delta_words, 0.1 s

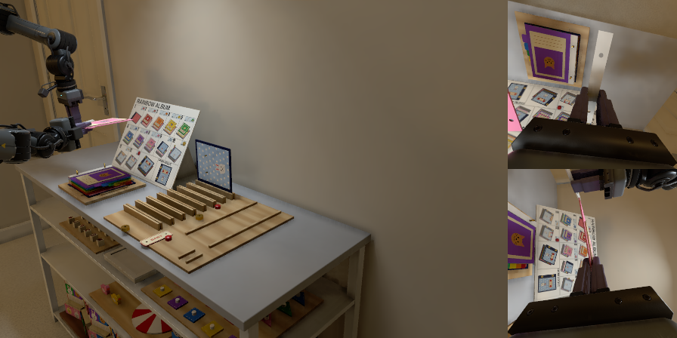R -532 305 1253, 25 1 97, -11 -99 4, 5. L -653 339 1460, 7 99 8, -71 0 70, 19. Base. Camera 555, 0 34 94, 100 1 0

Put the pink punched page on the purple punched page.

R down 2 tipaway 0 close 5 L down 1 close 4 B500500500
